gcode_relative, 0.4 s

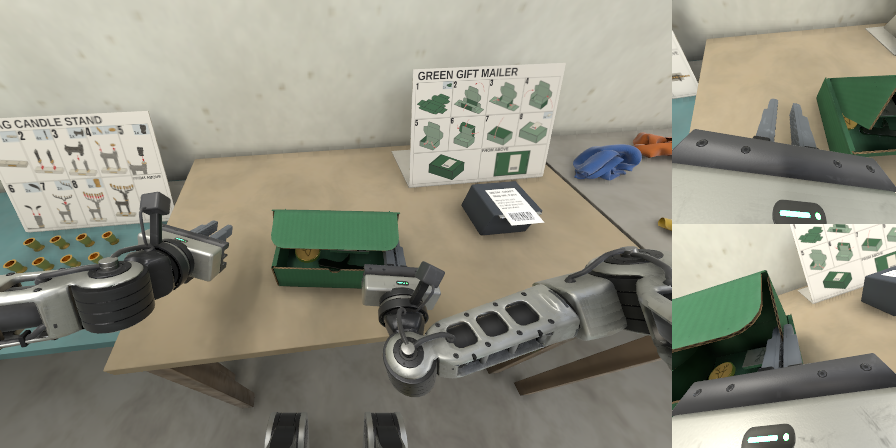R 401 -104 109, 99 -6 -13, -6 -100 -3, 2. L 421 218 125, 86 -10 -49, -21 -96 -17, 18. Base. Head 0 49. Camera 118 0 486, 66 0 -75, 0 -100 0

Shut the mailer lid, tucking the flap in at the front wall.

T1 G91 G1 X0.0 Y0.0 Z0.0 A0.0 B0.0 C0.0 S0.2
T2 G91 G1 X43.5 Y1.0 Z27.1 A10.5 B14.0 C-9.5 S77.9
